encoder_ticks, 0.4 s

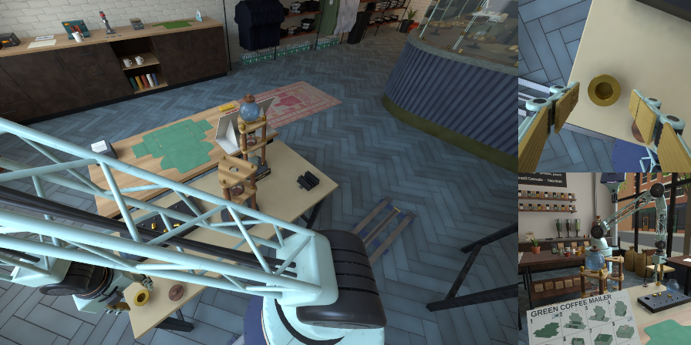R joints -49 54 125 -14 1 51, 429 455 804, 0 0 -100, 19 -98 0, 80. Torso joints 234. Base. Camera 42 162 1661, 53 -40 -75, -60 -80 0
1491,2658,3472,1893,2061,2632,80,234,0,0,2048

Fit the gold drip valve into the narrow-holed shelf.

1496,2682,3452,2092,2076,2431,80,234,0,0,2048
